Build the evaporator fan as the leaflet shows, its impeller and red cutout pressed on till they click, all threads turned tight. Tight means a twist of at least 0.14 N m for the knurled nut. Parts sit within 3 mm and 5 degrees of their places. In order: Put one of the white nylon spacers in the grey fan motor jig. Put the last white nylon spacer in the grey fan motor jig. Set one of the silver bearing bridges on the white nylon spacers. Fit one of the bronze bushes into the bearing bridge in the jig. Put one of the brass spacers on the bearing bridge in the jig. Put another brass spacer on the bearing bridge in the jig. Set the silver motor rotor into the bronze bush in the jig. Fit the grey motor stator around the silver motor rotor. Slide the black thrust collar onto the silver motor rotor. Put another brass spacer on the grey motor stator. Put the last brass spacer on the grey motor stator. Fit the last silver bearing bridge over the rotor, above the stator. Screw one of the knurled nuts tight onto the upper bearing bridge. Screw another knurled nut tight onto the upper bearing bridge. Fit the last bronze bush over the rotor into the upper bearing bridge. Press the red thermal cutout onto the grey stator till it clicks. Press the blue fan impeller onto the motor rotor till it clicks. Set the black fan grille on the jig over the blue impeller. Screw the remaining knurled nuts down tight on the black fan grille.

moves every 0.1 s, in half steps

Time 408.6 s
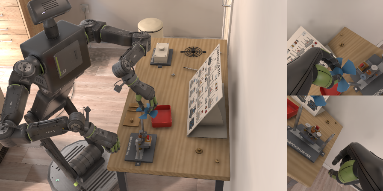C541 R447802514509600499599491493004t515533624i516561625m506544574r490540566l478539560e343765511 L483782552499600500405499532014t515467624i524438625m506438625r490457556l478458551e480745637

L462530414499510499500
L462540435497512500500
L463550463497512500500e478526471
L477550487e490524488
L490540502e497518497
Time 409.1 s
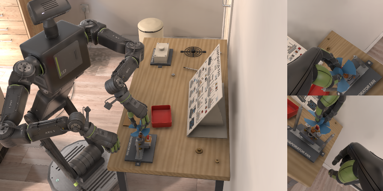C541 R447802514509600499599491493004t515533624i516561625m506544574r490540566l478539560e343766511 L474794540499600500408499540014t515467624i524438625m506438625r490457556l478458551e472750625

L497522506499502501500e500514500
hold
hold
hold
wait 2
L500498506
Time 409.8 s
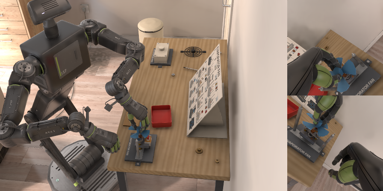C541 R447802514509600499599491493004t515533624i516561625m506544574r490540566l478539560e343766511 L474796540499600500409499540014t515467624i524438625m506438625r490457556l478458551e472752626

R502498507 L502498507t502485495i498509497m500506498
L502498507
hold
R500496503
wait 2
L499500504497498500500
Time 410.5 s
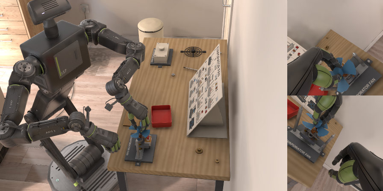C541 R447801515509600499599491493004t515533624i516561625m506544574r490540566l478539560e343766511 L474796540499600500409499540014t515467624i524438625m506438625r490457556l478458551e473752626

L499502504496498499500
L499502504
hold
hold
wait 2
L497500503
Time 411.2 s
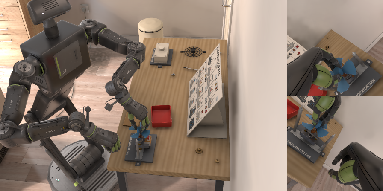C541 R447801515509600499599491494004t515533624i516561625m506544574r490540566l478539560e343766511 L474797541499600498408500540014t515467624i524438625m506438625r490457556l478458551e473753627

L497502503
L500504503499502499500
L500502503
L500502503500500500500
L499502504
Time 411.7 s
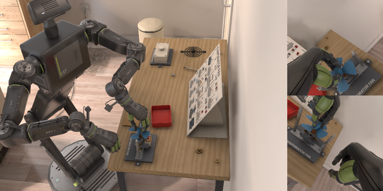C541 R447801515509600499599491493004t515533624i516561625m506544574r490540566l478539560e343766511 L474798540500600497408501540014t515467624i524438625m506438625r490457556l478458551e473753627

L499502504
hold
hold
hold
L500500503t503477491i497513495m500511496r500500501
L500504503t504467484i496518492m499515493
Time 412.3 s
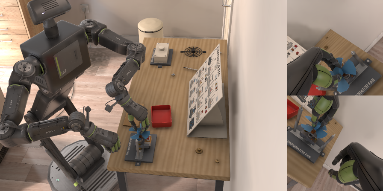C541 R447801515509600499599491493004t515533624i516561625m506544574r490540566l478539560e343766511 L474799541500600498408501540013t515466624i524439625m506438625r490457556l478458551e473754627

L500506503t504466484i497519492m499516493
L500506503r500500499
L499506504i497520492m500516492
L499508504
L497510506501500501500
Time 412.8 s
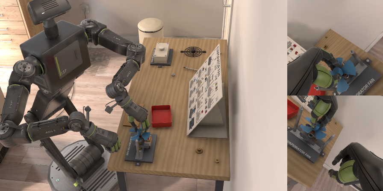C541 R447801515509600499599491493004t515533624i516561625m506544574r490540566l478539560e343766511 L474800541500600497408501540012t514466624i524439625m506439625r490457556l478458551e473755627

L497516506
L497520506
L499524507503500503500
L499528507
L499534507t505466483i497518493m499517492
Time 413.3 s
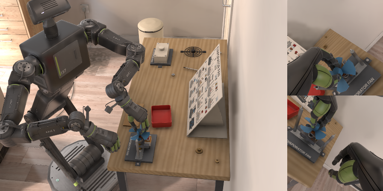C541 R447801515509600499599491493004t515533624i516561625m506544574r490540566l478539560e344766511 L474800541500600497408501540012t514466624i523439625m506439625r490457556l478458551e473755627

L498538509506500503500
L498542509
L498542509
hold
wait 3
L500532508
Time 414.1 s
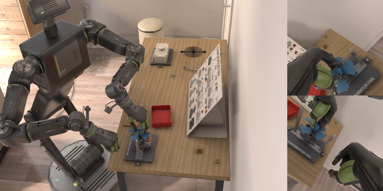C541 R447801515509600499599491494004t515533624i516561625m506544574r490540566l478539560e344766511 L474801541500600498409501540012t515466623i524439625m506438624r490457556l478458551e473756627

L500524506503498503500
L502516504
L502510504501500501500
L500504503500500500500
L500498503
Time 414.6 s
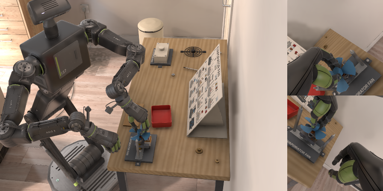C541 R447802515509600499599491493004t515533624i516561625m506544574r490540566l478539560e344766511 L474801540500600498408501540012t514466623i524439625m506438625r490457556l478458551e473755627

L499496504
L499494504
L499490504
L499488504
L499490504e500488497
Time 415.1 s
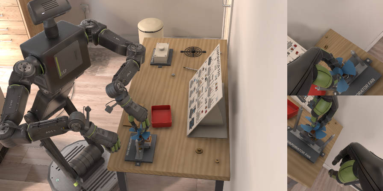C541 R447801515509600499599491494004t515533624i516561625m506544574r490540566l478539560e343766511 L474799541500600498408500540012t514466623i524439625m506438625r490457556l478458551e473755627

Re501496499 L500492503
L500492503
hold
hold
L497496503t504469486i498516494m499516493
L497500503t503475490i498513495m499513494
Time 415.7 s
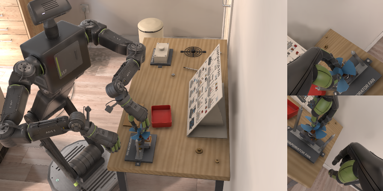C541 R447801515509600499599491494004t515533624i516561625m506544574r490540566l478539560e343765511 L474799541499600498408500540012t514466624i524439625m506439625r490457556l478458551e473753627

L499502504t503479492i498511496m499511495
L500506503t502485495i498508498m500508497
Lt501494498i500503499m500503499
Lt500501500i500499500m501499500
Lt500502500i500497500m500497500
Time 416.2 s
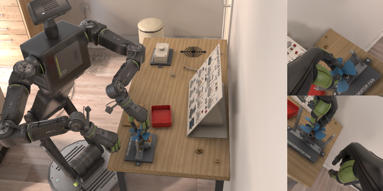C541 R447801515509600499599491493004t515533624i516561625m506544574r490540566l478539560e343765511 L474800540500600498408500540015t515468624i525438625m506438625r490457556l478458551e473754627

Lt500504500i500495500m500495500
Lt500509500i500491500m500490500r500502504l500502504
Li500493500m500493500r500501504l500501503
Lt500505500i499496500m500497500r500502507l501502506
Li499500500l501500503
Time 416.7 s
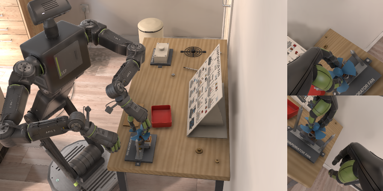C541 R447801515509600499599491494004t515533624i516561625m506544574r490540566l478539560e343765511 L474800540500600498408500540033t514477624i524429625m506429625r490459560l478460555e473754627

Lr500501505l500500503
Lr500500502l500500502
Lr500500502
hold
Ll501500501
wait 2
L497500503m501500500l500501501
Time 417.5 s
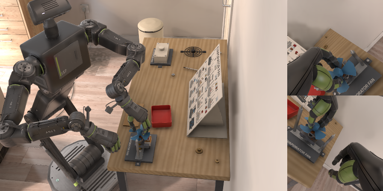C541 R447801515509600499599491494004t515533624i516561625m506544574r490540566l478539560e343765511 L474800540500600498408500540033t514477624i524430625m506429625r490460566l479460559e473754627

hold
hold
hold
Rt500498500i500502501m500500501
Rt500489502i500513503m499501512
Rt500473502i500527502m499509531
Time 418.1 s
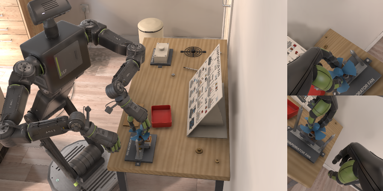C541 R447801515509600499599491494009t515530625i516565627m506543577r490540566l478539560e343765511 L474800540500600498408501540033t514477624i524430625m507429625r490460566l478461560e473754627

Rt500463500i504536499m498537547 Lm499501501
Rt500466497i507531496m501559537
Rm501546518
Ri504507498m502530502
Rm501511499
